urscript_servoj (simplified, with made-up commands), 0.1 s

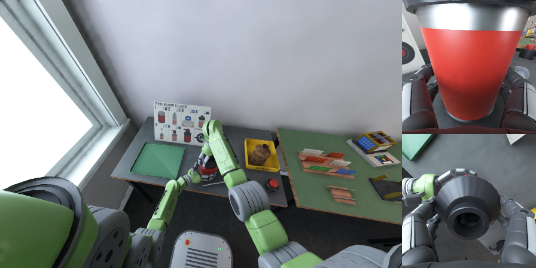R joints -27 7 64 28 138 121 -159, 526 28 164, 0 0 -100, 81 -59 0, 108, tips 20 -63 148, 18 60 147, -18 62 147, -18 -62 147. L joints 1 -5 2 67 121 -56 -15, 526 30 57, 71 -69 -13, -70 -71 0, 103, tips 18 60 148, 18 -59 147, -18 -59 147, -18 60 147. Torso joints 771. Base. Camera 111 13 855, 65 10 -75, 16 -99 0
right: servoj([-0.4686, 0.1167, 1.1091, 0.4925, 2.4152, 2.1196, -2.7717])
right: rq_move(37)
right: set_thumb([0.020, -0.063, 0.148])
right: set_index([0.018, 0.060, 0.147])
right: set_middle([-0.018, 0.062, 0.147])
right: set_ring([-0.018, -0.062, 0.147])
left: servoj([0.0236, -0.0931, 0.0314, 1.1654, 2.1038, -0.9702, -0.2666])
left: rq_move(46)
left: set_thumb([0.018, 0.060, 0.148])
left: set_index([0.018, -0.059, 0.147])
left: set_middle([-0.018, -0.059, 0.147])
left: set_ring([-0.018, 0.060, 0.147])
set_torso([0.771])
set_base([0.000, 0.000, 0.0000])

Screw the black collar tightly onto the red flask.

right: servoj([-0.4683, 0.1165, 1.0979, 0.4965, 2.4234, 2.1056, -2.7642])
right: rq_move(67)
right: set_thumb([0.018, -0.022, 0.147])
right: set_index([0.021, 0.001, 0.138])
right: set_middle([-0.015, -0.001, 0.138])
right: set_ring([-0.015, 0.002, 0.138])
left: servoj([0.0244, -0.0934, 0.0313, 1.1655, 2.1045, -0.9715, -0.2658])
left: rq_move(77)
left: set_thumb([0.018, 0.021, 0.146])
left: set_index([0.018, 0.003, 0.134])
left: set_middle([-0.019, 0.002, 0.135])
left: set_ring([-0.018, -0.001, 0.136])
